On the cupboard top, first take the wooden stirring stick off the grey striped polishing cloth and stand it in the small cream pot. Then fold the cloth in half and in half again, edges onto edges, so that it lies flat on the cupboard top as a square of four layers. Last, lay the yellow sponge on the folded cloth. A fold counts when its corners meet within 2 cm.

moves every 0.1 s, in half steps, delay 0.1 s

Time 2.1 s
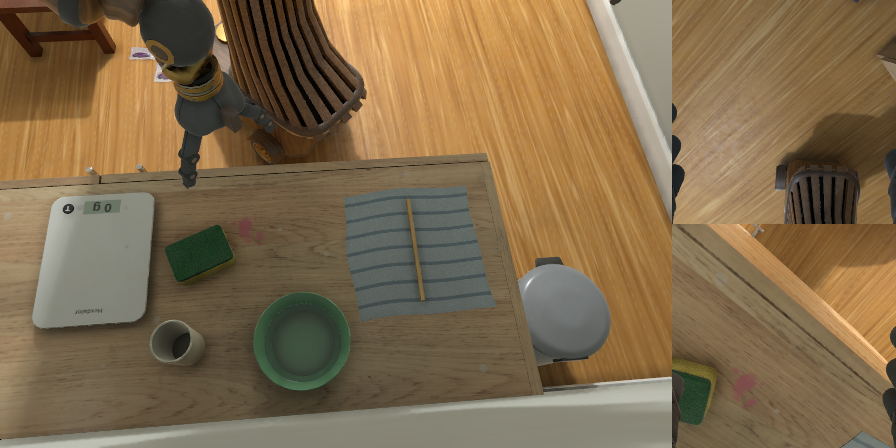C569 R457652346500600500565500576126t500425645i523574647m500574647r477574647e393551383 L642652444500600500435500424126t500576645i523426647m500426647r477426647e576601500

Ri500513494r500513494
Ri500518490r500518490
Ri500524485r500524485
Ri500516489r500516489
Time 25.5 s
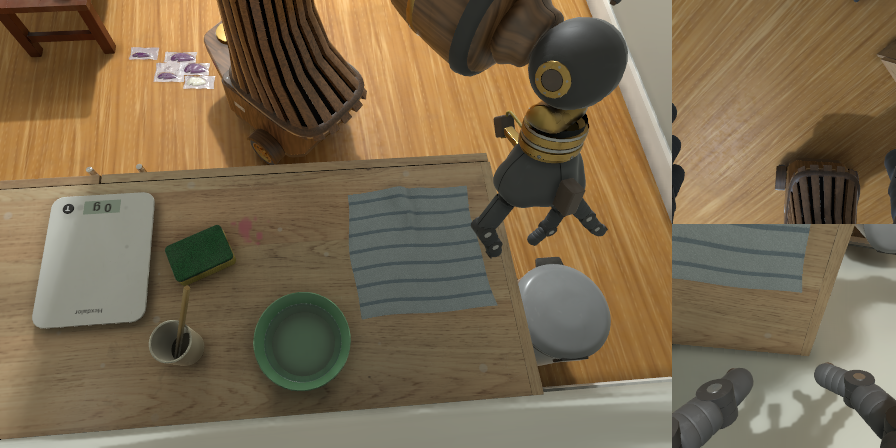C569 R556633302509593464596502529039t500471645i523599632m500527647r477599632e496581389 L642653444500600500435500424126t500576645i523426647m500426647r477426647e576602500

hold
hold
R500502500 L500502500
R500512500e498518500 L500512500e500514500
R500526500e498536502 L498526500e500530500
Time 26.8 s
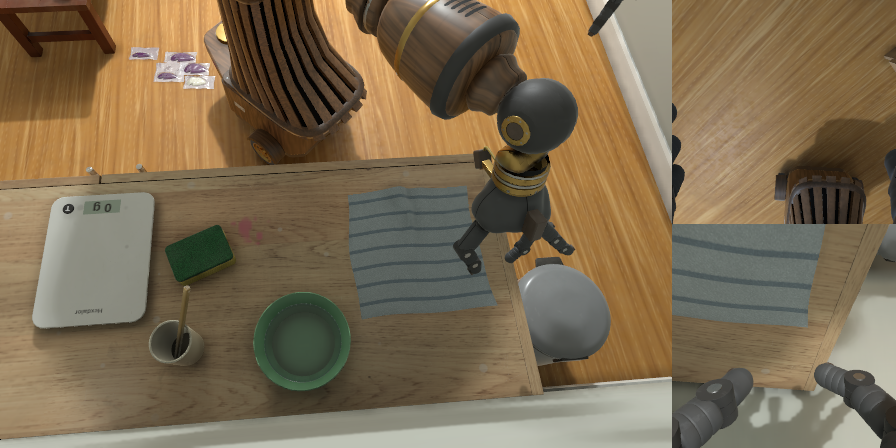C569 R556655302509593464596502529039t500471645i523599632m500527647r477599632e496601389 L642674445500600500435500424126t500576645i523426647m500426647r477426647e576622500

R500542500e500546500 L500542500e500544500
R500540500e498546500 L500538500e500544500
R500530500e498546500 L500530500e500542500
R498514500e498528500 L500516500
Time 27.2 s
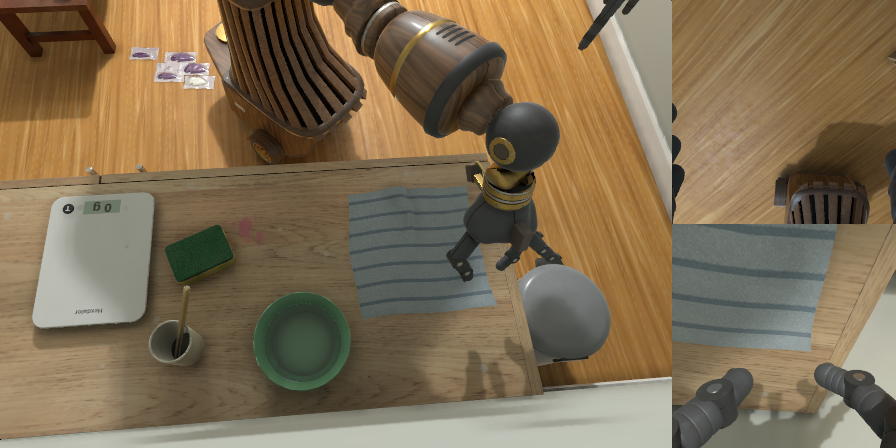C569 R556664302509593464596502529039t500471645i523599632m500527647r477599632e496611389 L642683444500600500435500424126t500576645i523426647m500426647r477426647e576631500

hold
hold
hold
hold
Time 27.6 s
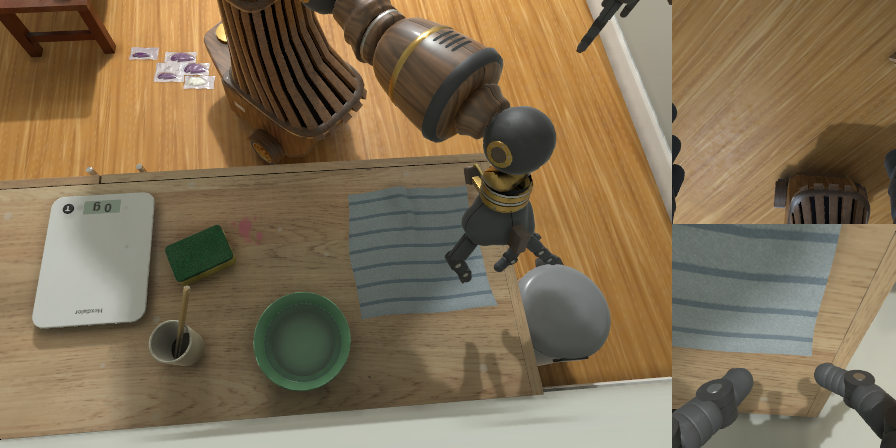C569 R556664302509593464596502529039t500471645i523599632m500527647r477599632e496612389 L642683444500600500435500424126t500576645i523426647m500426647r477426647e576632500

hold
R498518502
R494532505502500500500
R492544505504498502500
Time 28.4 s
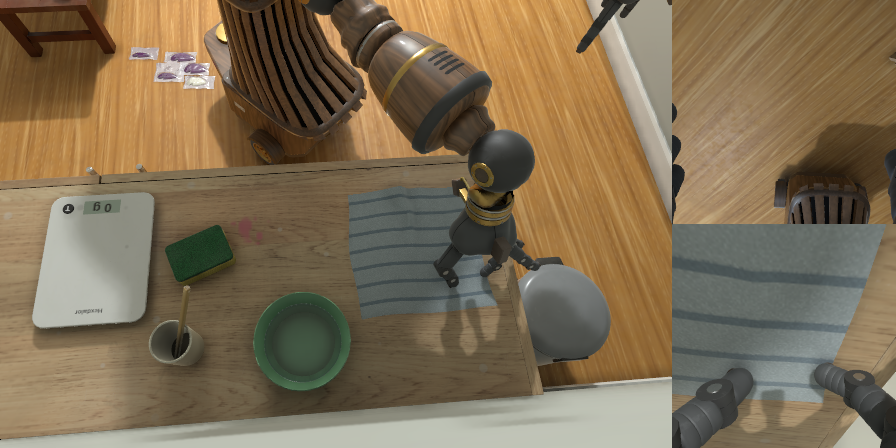C569 R555676303509594466595502530038t500471645i523599632m500527646r477599632e496611389 L642683444500600500435500424126t500576645i523426647m500426647r477426647e576632500

hold
hold
Rt500504500m500497501
Rt500505500m500496501
Rt500505500
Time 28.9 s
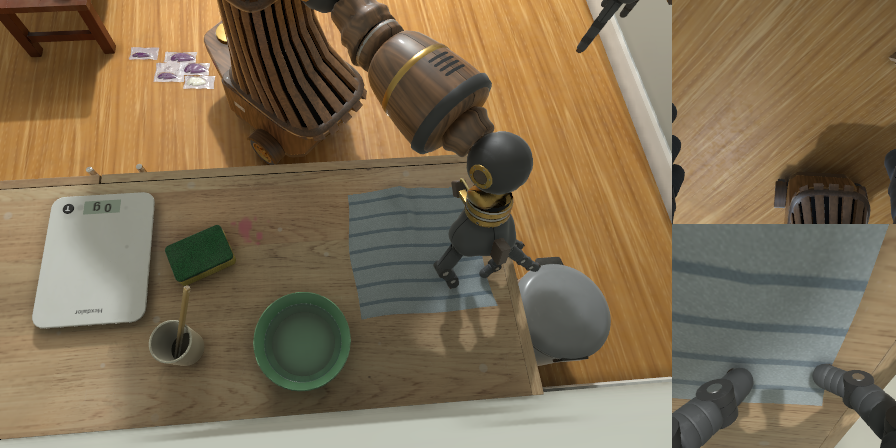C569 R555676303509594466595501530036t500472645i523599632m500526646r477599632e496611389 L642683445500600500435500424126t500576645i523426647m500426647r477426647e576632500

Rt500505500m500495500
Rt500505500m500494500
Rt500505500
Rt500505500m500495500
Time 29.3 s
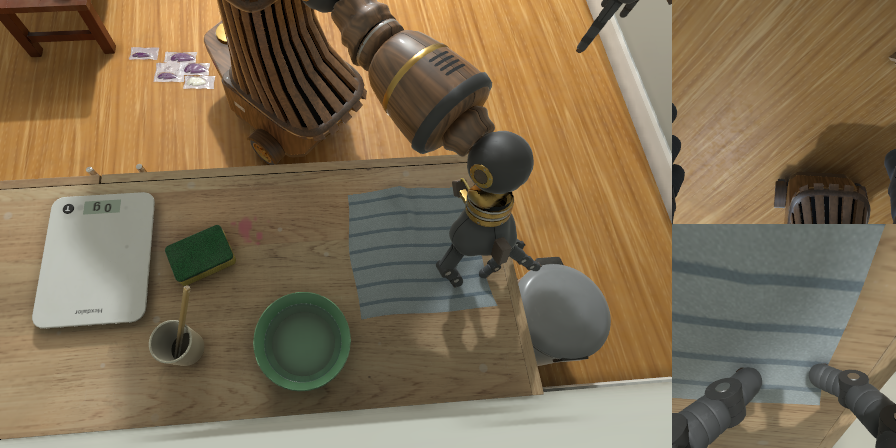C569 R555676303510594466595501530027t500478645i523599632m500522647r477599632e496611389 L642683445500600500435500424126t500576645i523426647m500426647r477426647e576632500

Rt500505500m500494500
Rt500505500
Rt500505500m500495500
Rt500505500m500495500
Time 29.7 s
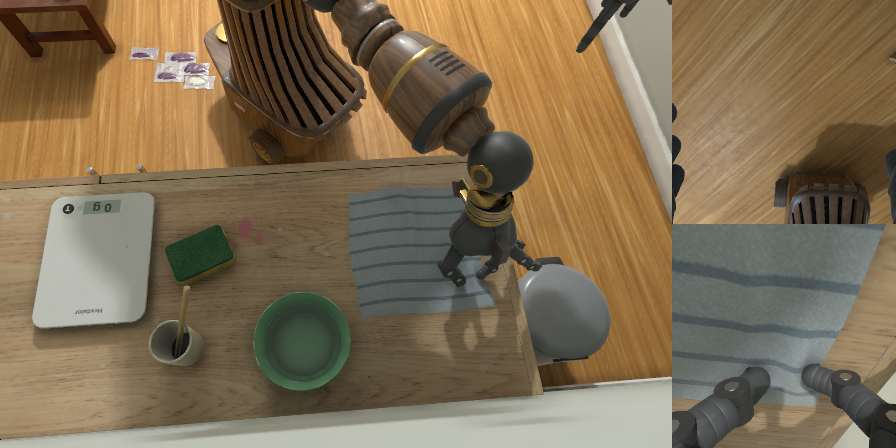C569 R555676303509594466595501530017t500483645i523599632m500518647r477599632e496611389 L642683445500600500435500424126t500576645i523426647m500426647r477426647e576632500

Rt500505500m500495500
Rt500505500m500495500
Rt500505500m500495500
Rt500506500m500495500
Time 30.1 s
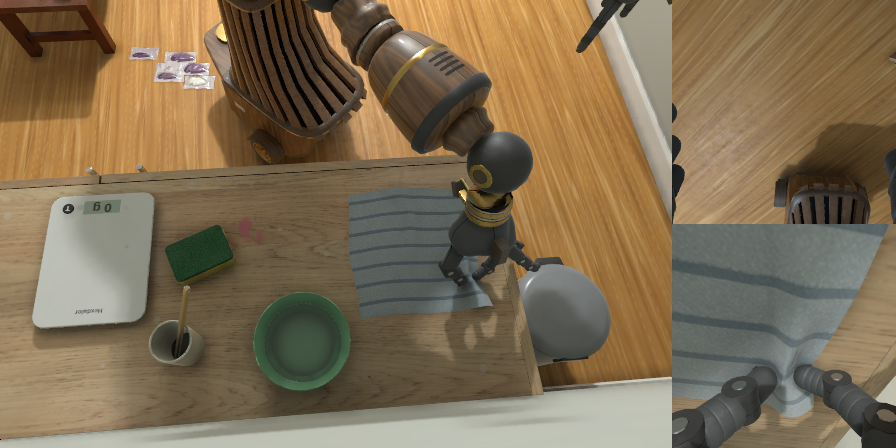C569 R555676303509594466595502530008t500487645i523599632m500513647r477599632e496611389 L642683445500600500435500424126t500576645i523426647m500426647r477426647e576632500

Rt500506500m500495500 L500500500
R500508502t500506500m500494500
Rt500506500m500494500
Rt500507499m500493499
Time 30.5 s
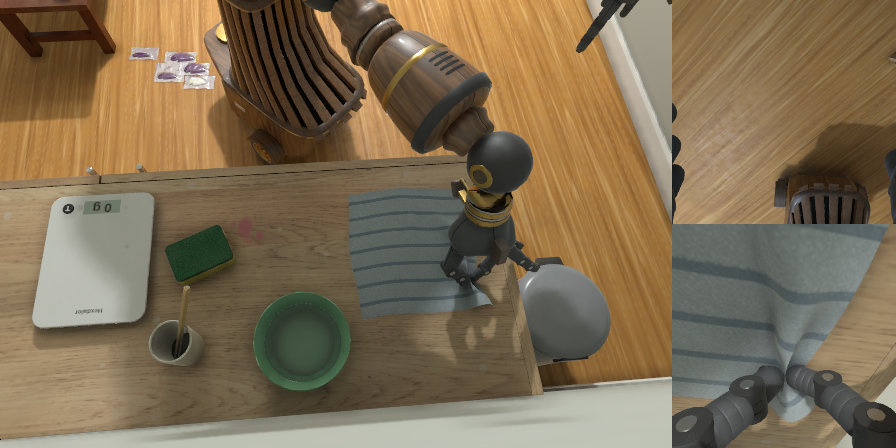C569 R554676303509594466595502530000t500491646i523599632m500508648r477599632e496611389 L642683445500600500435500424126t500576645i523426647m500426647r477426647e576632500

Rt500505499m500495499
R500510502t500507497i500503497m500491496r500503497
Rt500511495i500500499m500486493r500500499
Rt500512494i500496503m500484492r500496503
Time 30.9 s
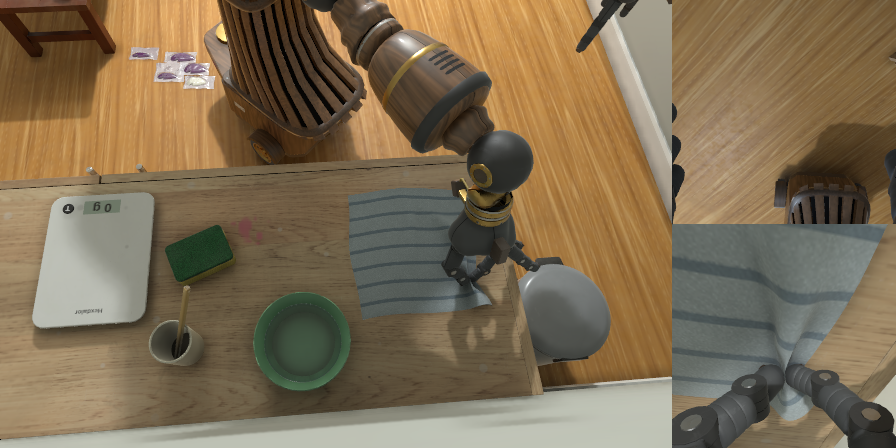C569 R554676303509593466595502530000t500491647i523598633m500508648r477598633e496611389 L642683445500600500435500424126t500576645i523426647m500426647r477426647e576632500

Ri500495504r500495504
Ri500496503r500496503
Ri500497502m500484493r500497502
hold
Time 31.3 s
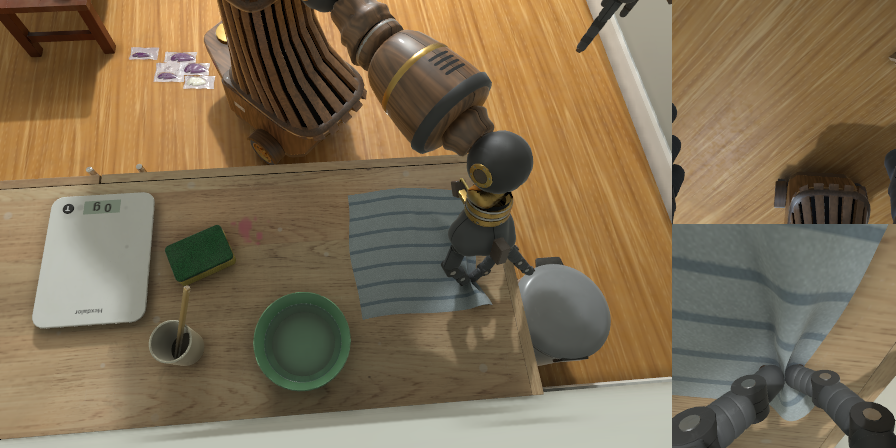C569 R554676303509593466595502530000t500491646i523590639m500508648r477590639e496611389 L642683445500600500435500424126t500576645i523426647m500426647r477426647e576632500

R498506502i500499500
R492494503500502504500r500501499
R482478504499506510500
R474460505497508512500
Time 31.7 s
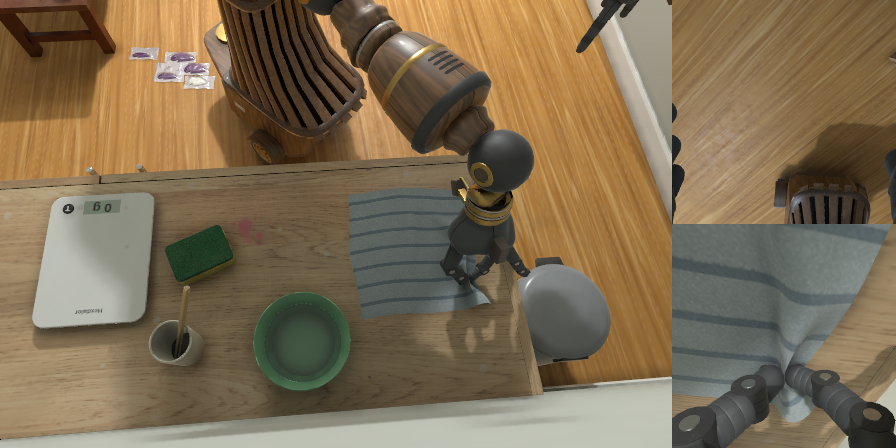C569 R553674303505594465596505528000t500491646i523585642m500508648r477585642e495613390 L642683444500600500435500424126t500576645i523426647m500426647r477426647e576632500

R471450507497510512500t500510496m500487495
R466448505495512513500t500509497i500506496m500489496r500506496
R466454503495514509500t500510496i500507495m500487495
R470470499496516498500i500506496m500486494
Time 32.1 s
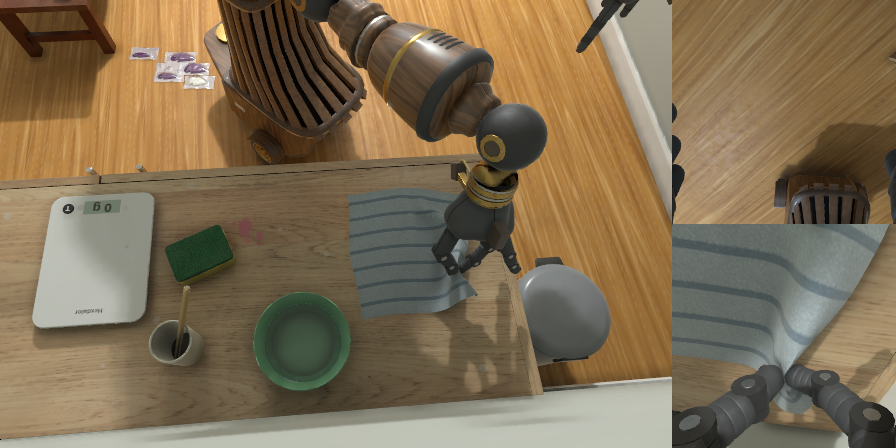C569 R546663304494592462597514519000t500491647i523586642m500508648r477586642e493618391 L642683444500600500435500424126t500576645i523426647m500426647r477426647e576632500

R472484497497516488500t500511495m500485493r500504498
R473500493497514472500i500504498m500486494
R473510487498514458500t500508497i500505497m500490496r500503498
R468514483497514446500i500506496r500503498
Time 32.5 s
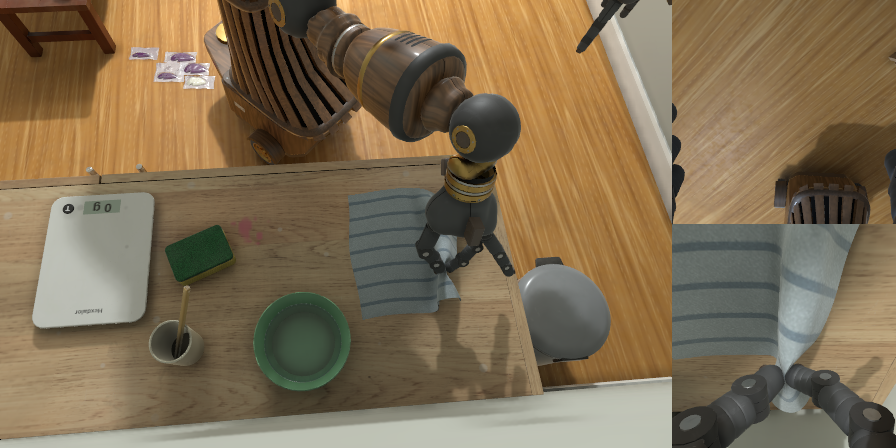C569 R540663302508591460600495508000t500491646i523589640m500508648r477590640e482628390 L642683444500600500435500424126t500576645i523426647m500426647r477426647e576632500

R466516481494512436500i500505496r500503498
R462520484491508433500t500509496m500488495r500503498
R461522488491506433500t500510496i500501499m500487495r500501499
R461528496489504435500i500501499m500486494
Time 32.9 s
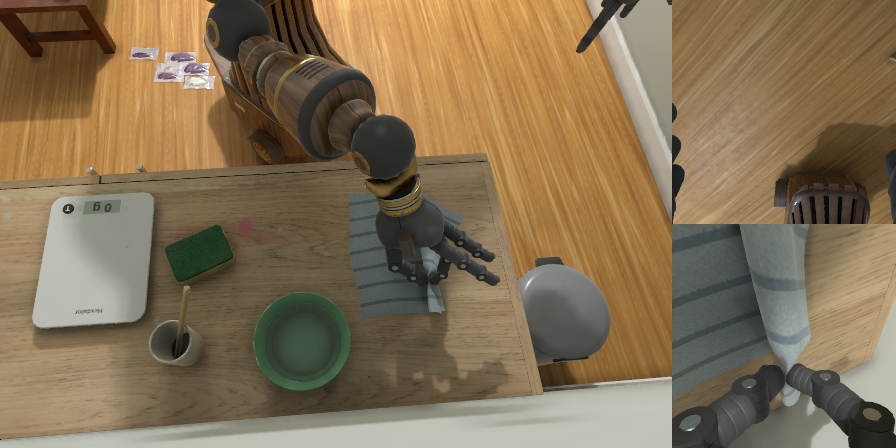C569 R533666299546576454586450502000t500491646i523590640m500508648r477593637e454640391 L642683444500600500435500424126t500576645i523426647m500426647r477426647e576632500

R462532504488504443500t500511495i500501499m500485493r500498501
R467532507495504470500t500512495i500501499m500483493r500495503
R473528507506504497500i500502499r500494504
R479518508509502509500t500509496m500487494r500494504
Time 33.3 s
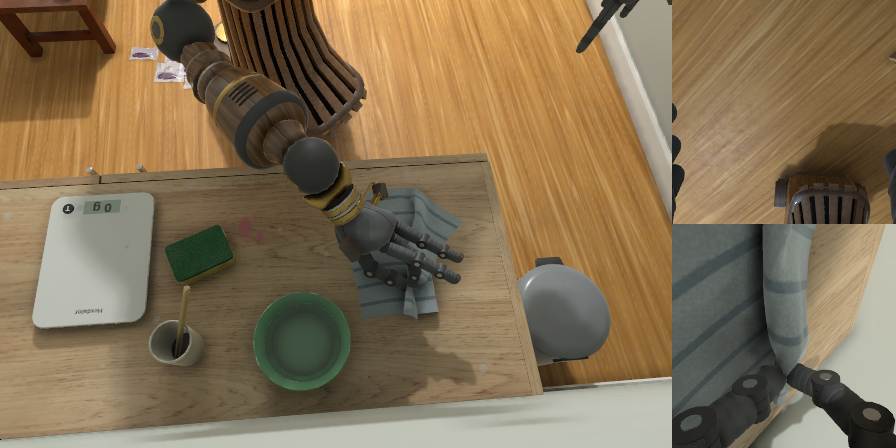C569 R526673300561562450572431501000t500492646i523586642m500508648r477589640e437644395 L642683444500600500435500424126t500576645i523426647m500426647r477426647e577632499

R483510508507502507500t500507497i500505496m500490496r500497501 L500500502
R488502505i500506496r500502499
R496500502502500502500i500506496r500503498 L498498500
R498500498 L500500498
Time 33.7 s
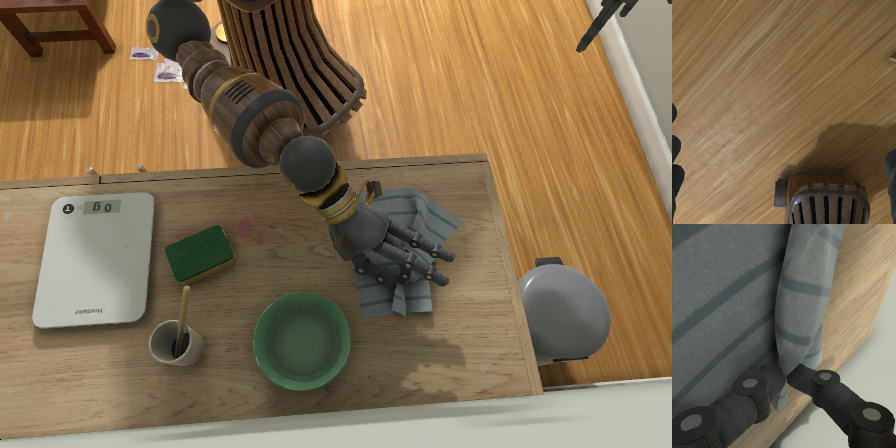C569 R524674301558566452574433498000t500492646i523591639m500509648r477588640e436644395 L642683445500600500435500424126t500576645i523426647m500426647r477426647e576632500

Ri500504497r500503498
Rr500502498
Rr500501499
hold
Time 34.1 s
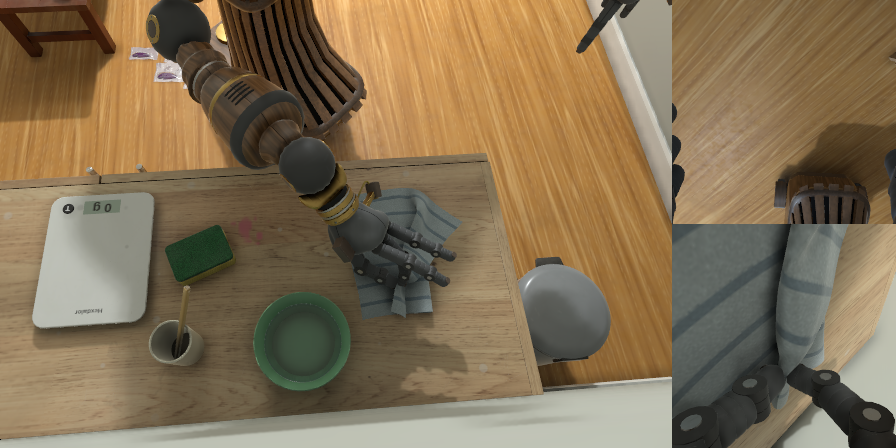C569 R524674301558566452575434498000t500492646i523593637m500509648r477589639e436644395 L642683444500600500435500424126t500576645i523426647m500426647r477426647e576632499

R504500502i500502498
R504500504
hold
hold
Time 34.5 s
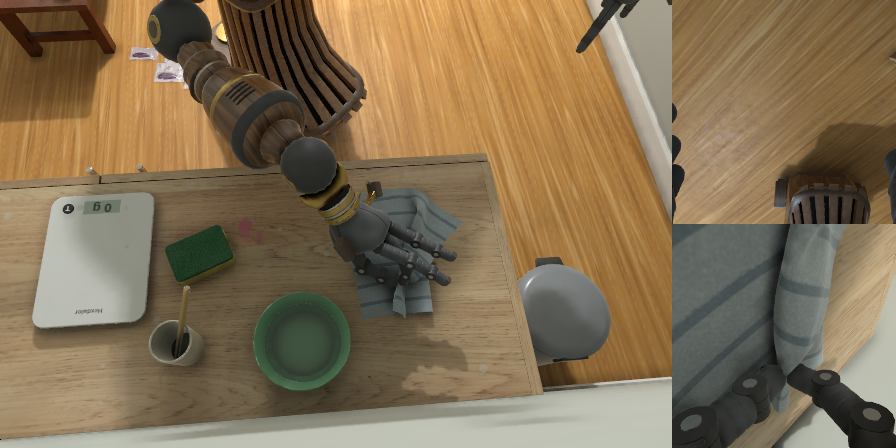C569 R524674301558566452575434498000t500492646i523591639m500509648r477589639e436644395 L642683444500600500435500424126t500576645i523426647m500426647r477426647e576632500

R500498500
hold
Rt500505497i500505496m500492496r500502499
R500496500t500495499i500507495m500503498r500507496
Rt500484499i500506495m500514499r500511492
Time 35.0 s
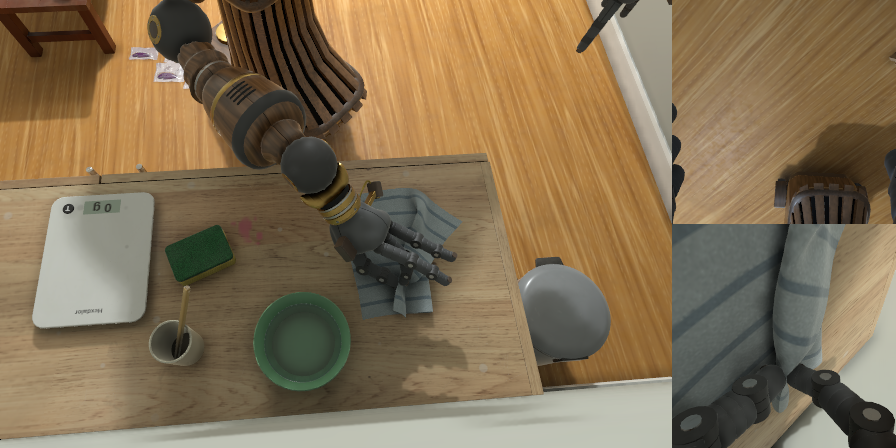C569 R525674301558566452575434498000t500492646i523591639m500509648r477591638e436644395 L642683444500600500435500424126t500576645i523426647m500426647r477426647e576632500

R496494502t500480499i500511491m500518499r500510492
R498494502m500516500 L500498500
R504496502i500508493 L502500502
R504498500t500492500
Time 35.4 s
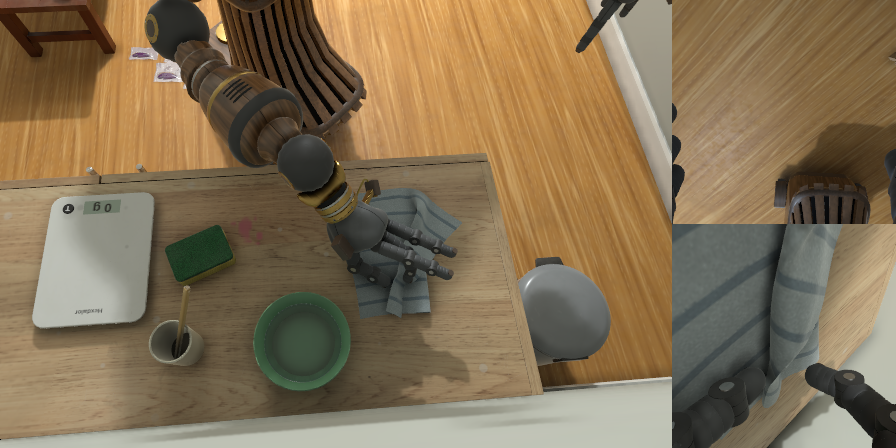C569 R524673301558566452575433499031t500476645i523601631m500525647r477601630e436644395 L642683444500600500435500424126t500576645i523426647m500426647r477426647e576632500

Rm500501500r500501499
R500498500t500494501
Rt500494501
R502490496
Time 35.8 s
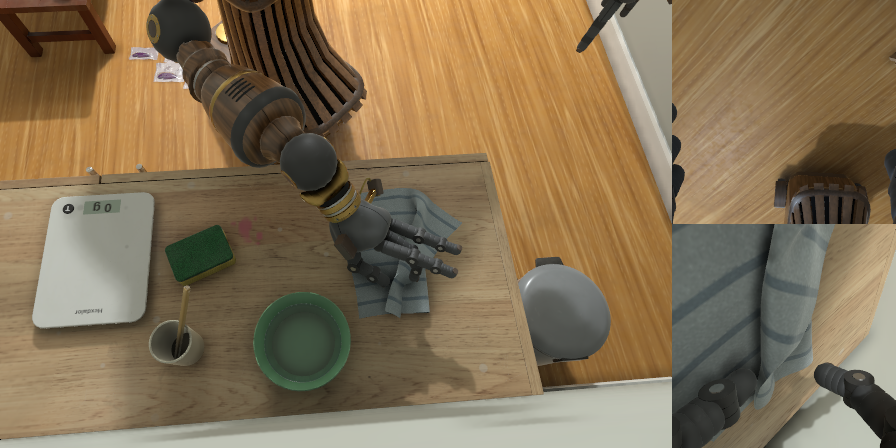C569 R525672301558566452575434499037t500472644i523601631m500527647r477603629e436643394 L642683445500600500436500424126t500576645i523426647m500426647r477426647e576632500

R503474488500502500500t500495501 L500500498
R508456479t500498501
R514440475498500498500t500502500
R514440475 L498498502
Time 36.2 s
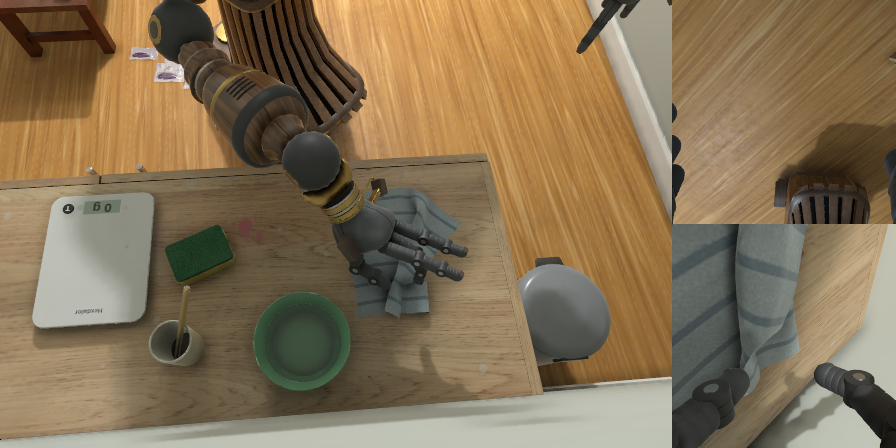C569 R526666298558566452575433498041t500468645i523601631m500527647r477603629e439640391 L642683445500600500436500424126t500576645i523426647m500426647r477426647e576632500

R510450479
R505470485
Rt500501500
hold
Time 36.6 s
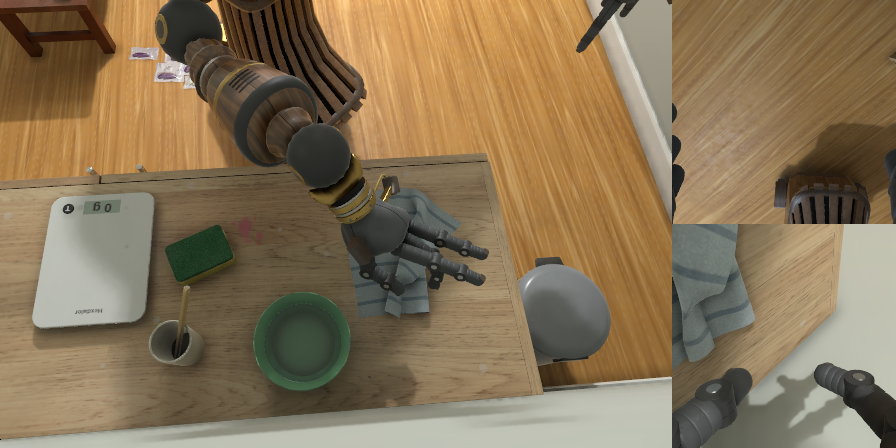C569 R528657294558565451574433499039t500470645i523601631m500527647r477603629e442638388 L642683444500600500435500424126t500576645i523426647m500426647r477426647e576632500

hold
R500496502
R504500504500498504500t500501500m500499500
R511502507499492510500
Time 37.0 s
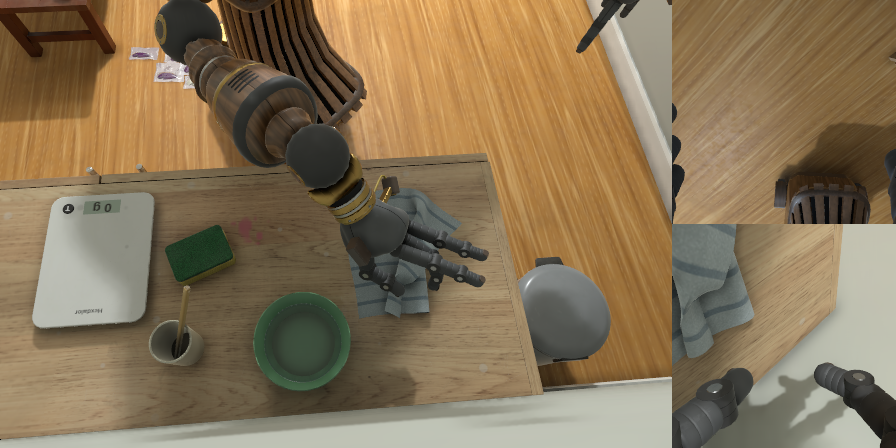C569 R528657294558565451574433499039t500471645i523601631m500527647r477603629e443638388 L642683444500600500435500424126t500576645i523426647m500426647r477426647e576632500

R519506512498486518500
R526508520499478526500
R531510525499472534500
R535512529500468540500
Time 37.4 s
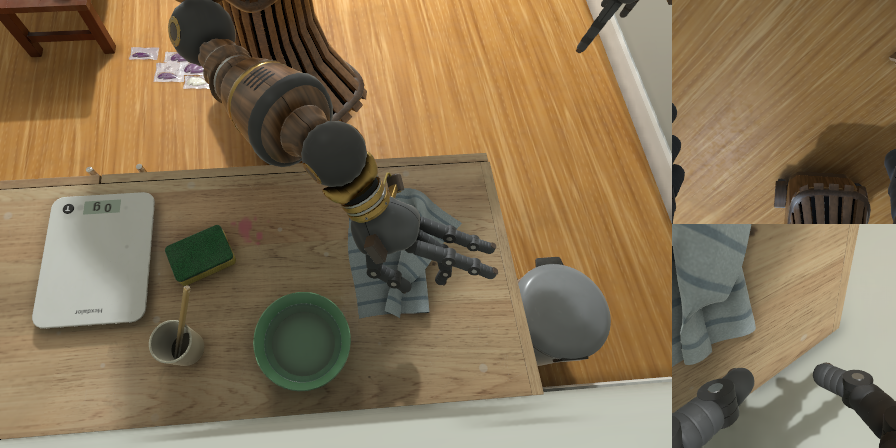C569 R533659297553574458584446510037t500471645i523601631m500526647r477603629e453637387 L642683445500600500435500424126t500576645i523426647m500426647r477426647e576632500

R534510535502464540500
R534506539502460540500
R536508541504458540500
R538508542506458540500 L502500500
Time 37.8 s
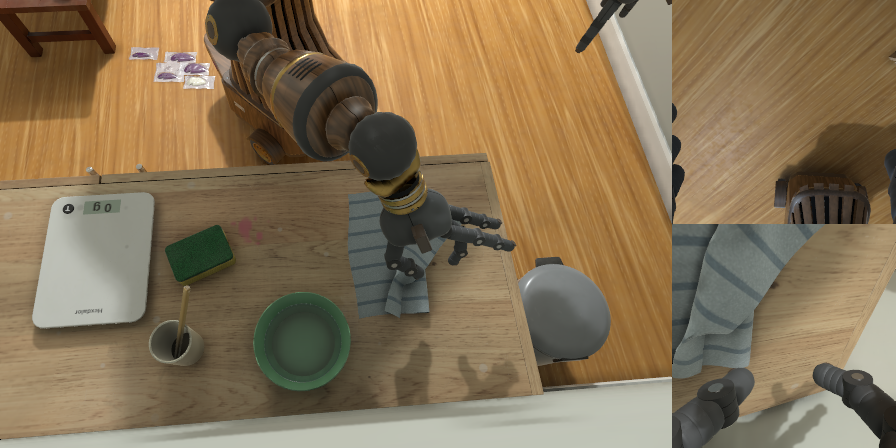C569 R539661305538588471590473535037t500471645i523601631m500526647r477603629e469632388 L642683445500600500435500424126t500576645i523426647m500426647r477426647e576632500

R534504543508458537500
R529502545508458535500
R520500544507462531500
R516500541507466527500
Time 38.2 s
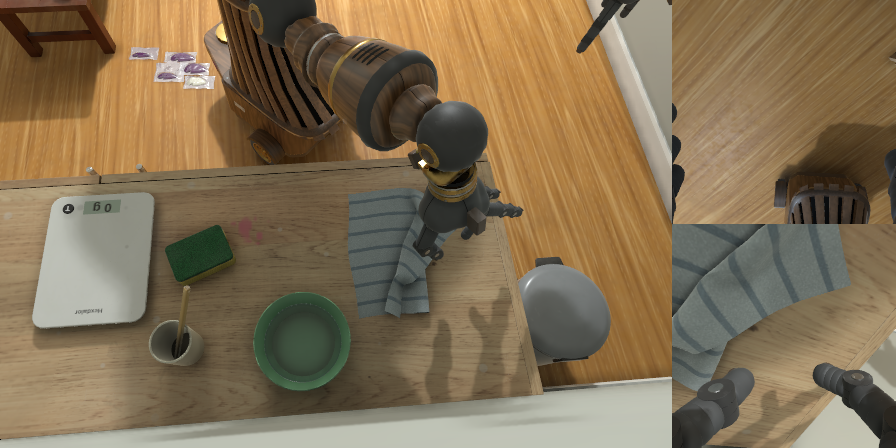C569 R546663315519597486579494561037t500471645i523601631m500526647r477603629e484625389 L642683445500600500436500424126t500576645i523426647m500426647r477426647e576632500

R513500531506472521500
R508500521506480516500
R503500514503490510500
hold
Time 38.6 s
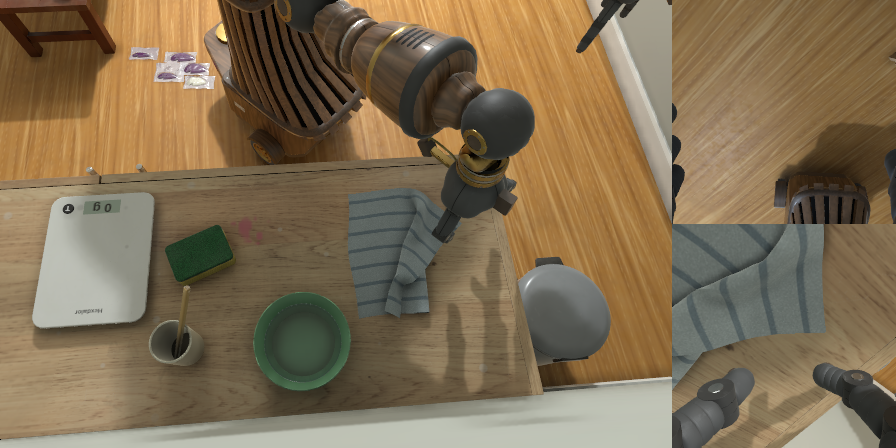C569 R549663321507599492566501575037t500471645i523601631m500526647r477603629e490621390 L642683444500600500435500424126t500576645i523426647m500426647r477426647e576632500

hold
hold
hold
R500498500500500500500 L500498500
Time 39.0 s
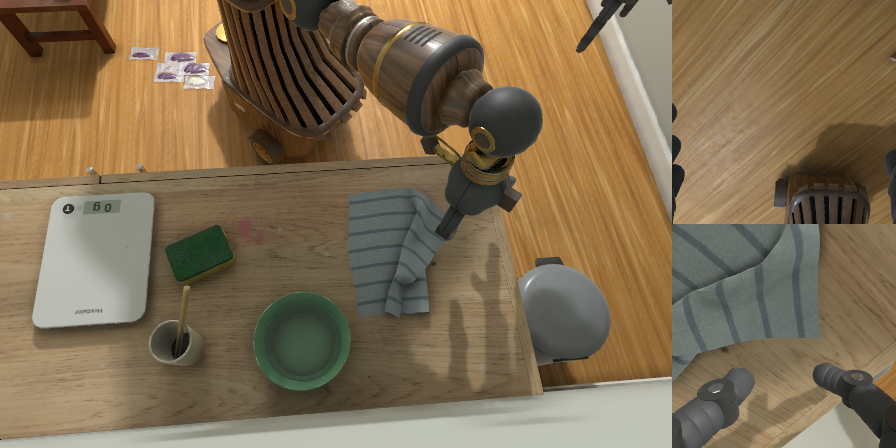C569 R549663322506600492566502575037t500471645i523601631m500526647r477603629e491621391 L642683445500600500436500423126t500576645i523426647m500426647r477426647e576632500

R498502498 L500500496
R496518500
R496534502500504498500
R496546504
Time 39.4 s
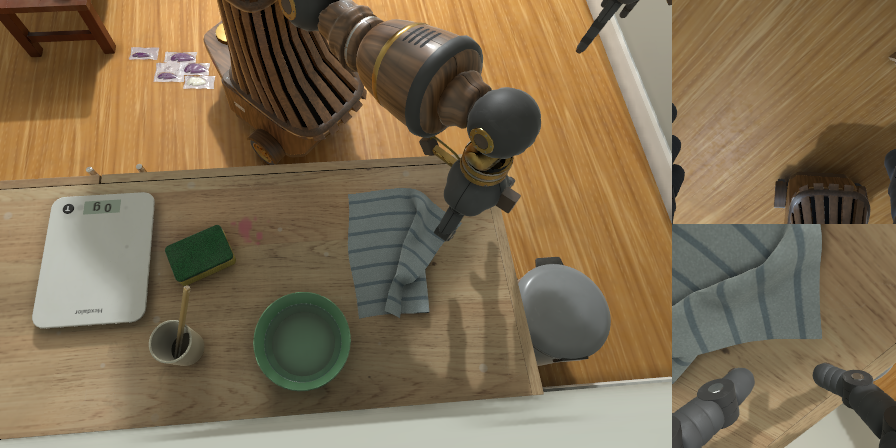C569 R548666322506600493566502575037t500471645i523601631m500526647r477603629e490622391 L642683444500600500435500424126t500576645i523426647m500426647r477426647e576632499

R498550504500504500500
R498544504
R502530504
R502514502
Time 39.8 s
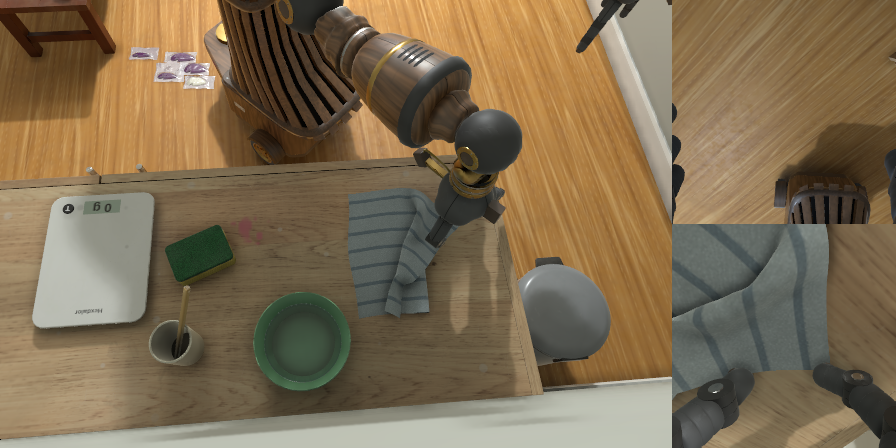C569 R548676322506600492568502573037t500471645i523601631m500526647r477603629e489625392 L642683444500600500435500424126t500576645i523426647m500426647r477426647e576632500

hold
R498506500m500502501
hold
R496506500t500505500m500497501 L500498500
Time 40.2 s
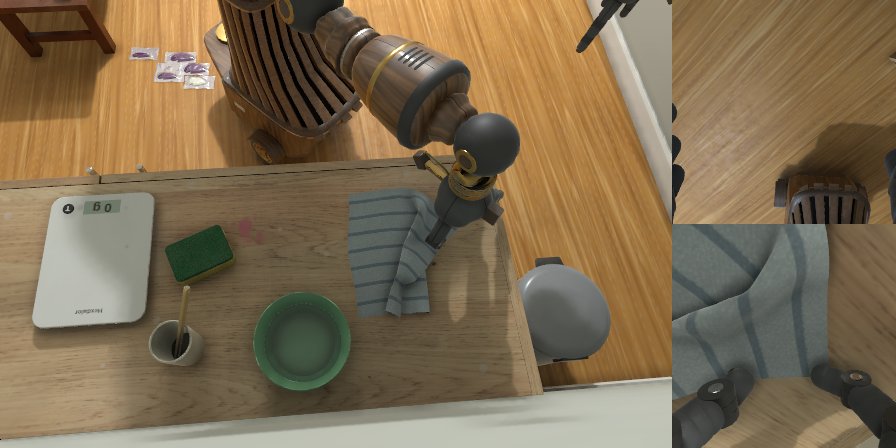C569 R548676322506599492568501573036t500472645i523601631m500526646r477603629e489625392 L642683444500600500435500424126t500576645i523426647m500426647r477426647e576632500

Rm500496501
Rt500505500m500495500
R502506500t500505500m500495500
Rt500505500m500495500
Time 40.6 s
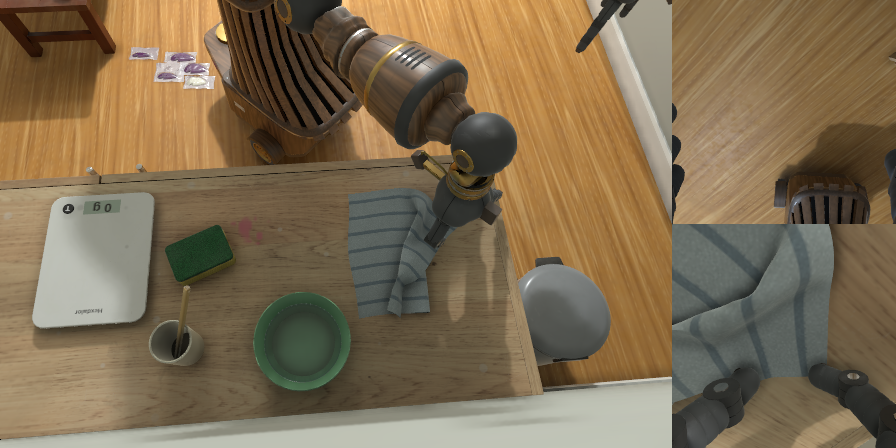C569 R548676323506600492568501573028t500476645i523601631m500522646r477603629e489624392 L642683445500600500435500424126t500576645i523426647m500426647r477426647e576632500

Rt500505500m500496500
Rt500505500m500496500
Rt500505500m500496501
Rt500505500m500496501
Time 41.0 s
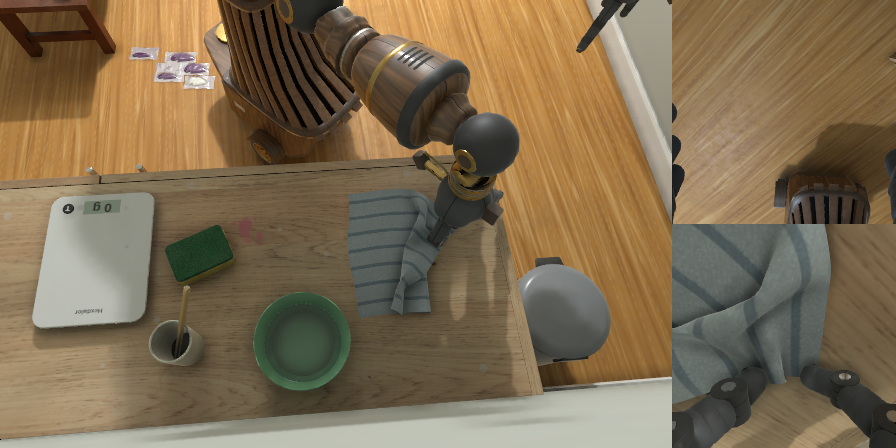C569 R548676322506599492568502573018t500481645i523601631m500517646r477603629e490624392 L642683445500600500436500424126t500576645i523426647m500426647r477426647e577632500

Rt500505500m500496500
Rt500505500m500495500 L498500500
Rt500505500m500496500 L498498498
R498506500t500505500m500496500
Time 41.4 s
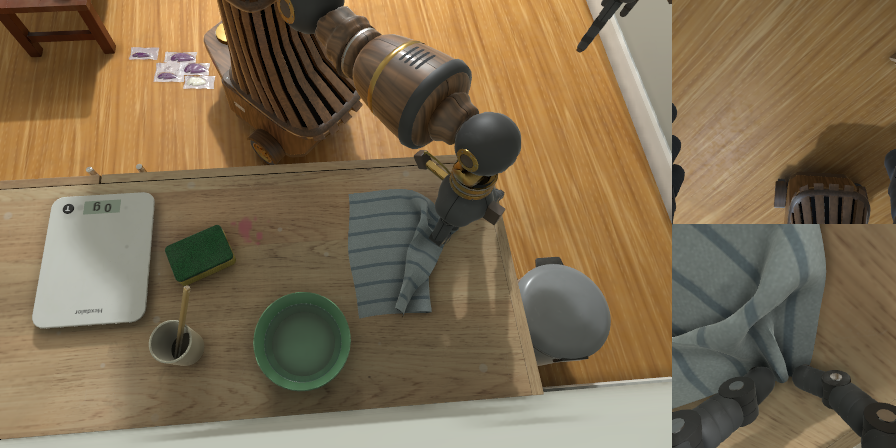C569 R548676323506599492568502574007t500486645i523601631m500512646r477603629e489625392 L642683445500600500436500423126t500576645i523426647m500426647r477426647e576632500

R498506500t500504500m500496500 L500500496
Rt500504500m500496500
Rt500504500m500496500
Rt500504500m500496500
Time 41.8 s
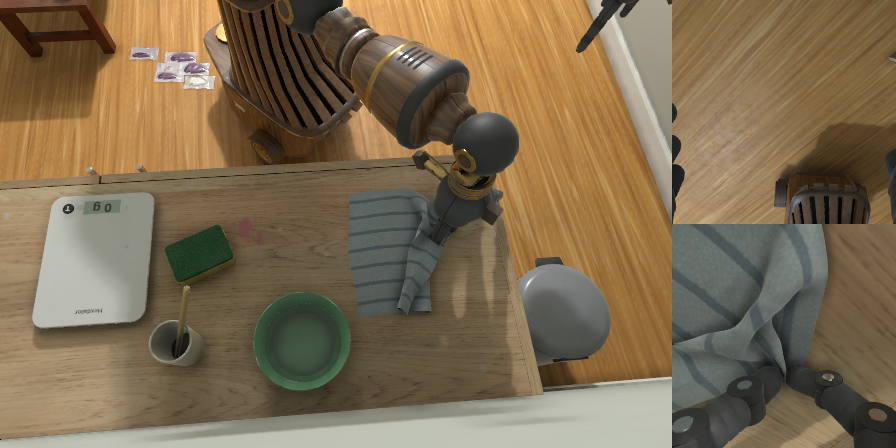C569 R548676322506599492568502573000t500490645i523601631m500508647r477603629e489625392 L642683445500600500435500424126t500576645i523426647m500426647r477426647e576632500

Rt500499500m500495500 L500500500
Rt500502499i500501499m500497499
R500508502t500506497i500499500m500491496r500497503
Rt500510496i500496503m500488494r500494505
Ri500494505r500494505
Ri500494504r500494505
